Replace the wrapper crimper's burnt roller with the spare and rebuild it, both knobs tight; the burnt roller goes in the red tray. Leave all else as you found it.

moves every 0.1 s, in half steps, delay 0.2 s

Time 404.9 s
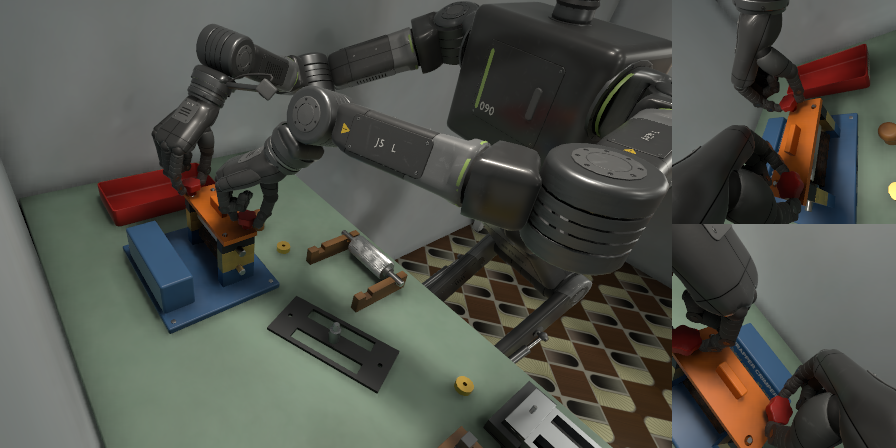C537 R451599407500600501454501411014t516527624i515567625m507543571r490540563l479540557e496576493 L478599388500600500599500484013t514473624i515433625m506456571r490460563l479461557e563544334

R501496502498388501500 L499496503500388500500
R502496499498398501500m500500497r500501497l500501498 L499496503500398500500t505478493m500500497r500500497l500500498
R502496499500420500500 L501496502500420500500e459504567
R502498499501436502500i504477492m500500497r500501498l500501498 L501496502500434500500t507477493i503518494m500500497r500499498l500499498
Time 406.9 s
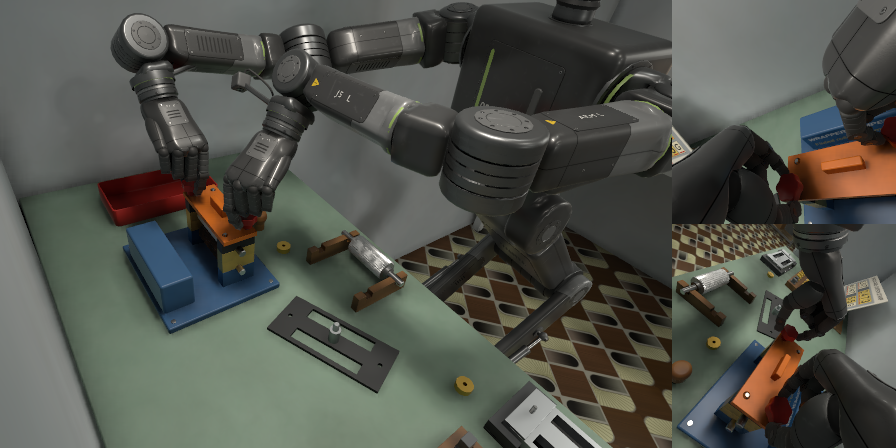C537 R451599407500600500564500423016t516525624i516568626m507545563r490542556l478542551e492559469 L478599388499600500553501585017t513476624i515433625m507455563r490458556l478458551e549545355

R504498499500610500500t500495500i500504499m500499503r500499502l500499501e512550591 L505498497499608498500t500504500i500495500m500501503r500501502l500501501
R504498499498612501500t500497500m500499506r500499504l501497503 L505498497502614499500t501504499m500501506r500503503l501503503
R504496499498608501500m500499507r500499507l500499504e517536542 L504498499502610499500t501502499m500500507r500501506l500502504e543494449
R504500499497598499500i500501500m499500506l500499503 L503498501501598502500t501500500m500500506r500501504l501501506
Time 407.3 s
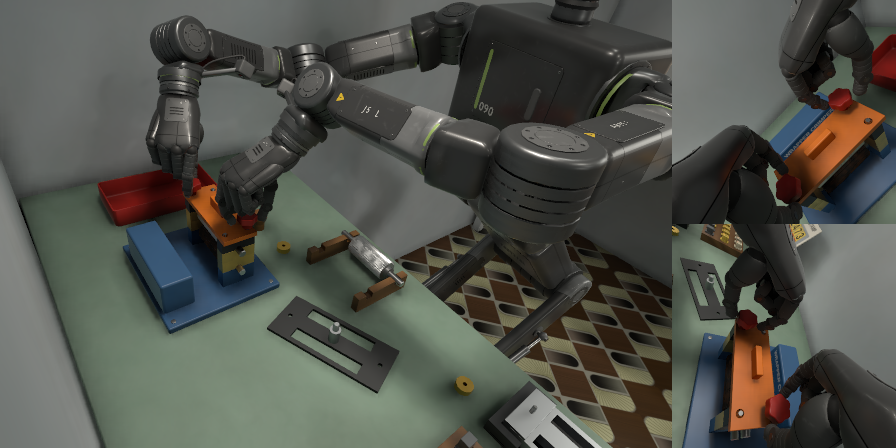C537 R451599407500600501503501400020t516523624i515571626m507544564r490541556l478542551e494571488 L478599388500600499594501535021t513478625i515430625m507456563r490458556l478458551e557544341

R503498498497586499500i500499500m499500505l500501504 L501496497501586502500t501499500m500500506r500500503l501500505
R502498499500582500500r500500502l501499504 L502496499503582501500r500500502
R503498498502580499500r500500502l501499504 L502496499502582499500r500500502l500500502
R503498498500578500500t499500500r500500502 L500498500503580501500r500500502
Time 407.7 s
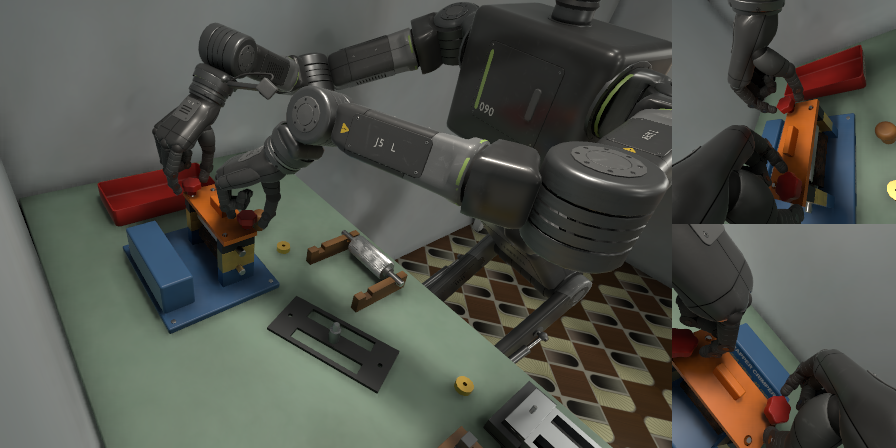C537 R451598407500600500439500421023t516521624i515574625m506543572r490540563l478540555e496577494 L478599388499600499594500467023t514480624i515427625m507456571r490460562l479460557e564544334

R503498501500570500500r500500502 L501498502501570502500r500500502l500500501
R503498501500542500500 L503498501501542502500r500500502
R503498501502516499500 Lr500500502
hold
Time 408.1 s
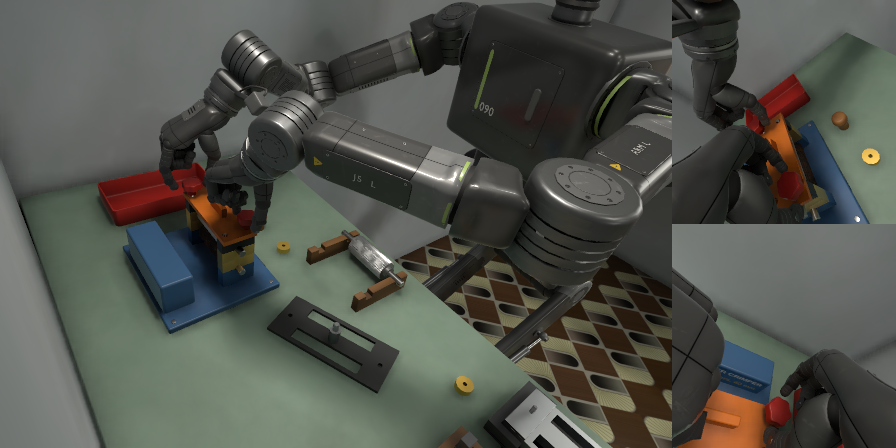C537 R451598407500600499407500464023t515521624i515574625m506543573r490540565l479539559e497579486 L478599388499600500563501423023t515480624i515427625m507456574r490460564l478460559e562550336

hold
hold
hold
hold
